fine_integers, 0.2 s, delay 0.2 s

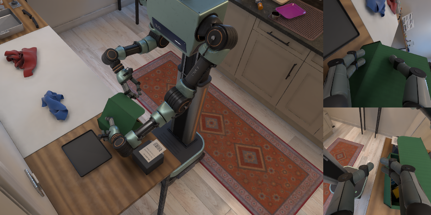R 307 -24 180, -12 81 -58, 94 28 19, 15, tips 0 -16 145, 12 15 146, -12 16 147. L 517 -5 101, -14 -87 -46, -47 -35 81, 56, tips 0 37 146, 12 -36 147, -12 -36 147. Base. Camera 844 720 1281, -42 -43 -80, -77 64 5
30687,-2372,18033,-13097,-19469,-8968,1478,0,-1623,14499,1152,1479,14637,-1151,1650,14709,51681,-461,10127,19702,-5924,1664,5561,0,3709,14564,1152,-3556,14677,-1151,-3566,14653,0,0,0

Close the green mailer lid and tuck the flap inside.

32214,-2257,14370,-12937,-19745,-8918,1585,0,-1644,14506,1151,1510,14648,-1152,1795,14666,51701,-491,10095,19709,-5936,1671,5612,0,3717,14580,1152,-3550,14685,-1152,-3502,14658,-10,3,3
